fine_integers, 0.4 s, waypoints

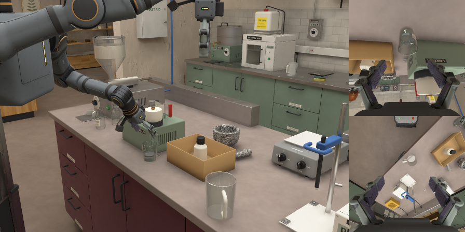R 614 26 1427, 0 0 -100, 0 100 0, 106. L 354 422 1037, 29 46 -84, -81 58 4, 100. Camera 652 -888 1550, -13 94 -31, 99 13 -1
61410,2617,142660,14,-31384,35,10595,35428,42228,103659,-11770,23355,4019,9998

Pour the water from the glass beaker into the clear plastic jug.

61450,2640,142672,13,-31401,19,10597,34939,42250,103423,-12483,22939,3875,9998
